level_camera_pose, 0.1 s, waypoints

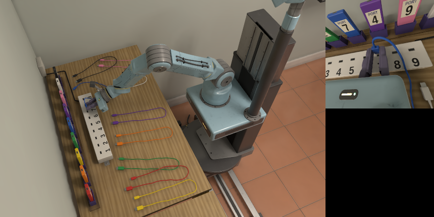R -365 1225 931, -87 35 -34, -36 0 93, 15. Base. Camera 1303, 0 80 60, 100 0 0
R409806483413535466464500593015 B500500500

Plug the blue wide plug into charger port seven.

R408807482413535466465502594000
